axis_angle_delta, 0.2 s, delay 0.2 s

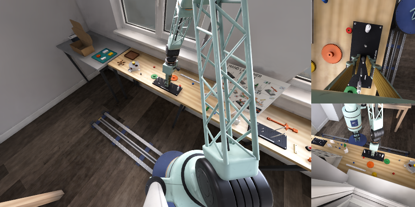R 777 129 43, 0 0 -100, -85 52 0, 25. Base. Camera 51 214 804, 54 3 -84, 5 -100 0

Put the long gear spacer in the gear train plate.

position: 0.8 3.0 5.7; rotation: -0.31 -0.38 0.87 12.9; gripper: 5.2
base: 0.0 0.0 0.0
